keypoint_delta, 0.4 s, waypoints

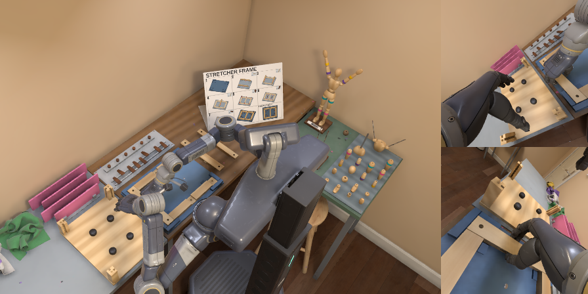R -153 1555 975, -5 100 2, -67 -2 -74, 31, tips 16 21 124, 25 66 126, 6 68 124, -10 43 56, -22 42 50. L -195 1368 829, 0 100 0, 76 0 -65, 96, tips 15 12 123, 21 -106 124, 4 -106 125, -13 -107 122, -28 -104 102. Base. Camera 1571, 7 76 65, 100 -9 0

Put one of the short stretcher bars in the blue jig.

R501502501513500515486499484t500487500i500517499m500512501r500498504l500498504 L500500500 B500500500
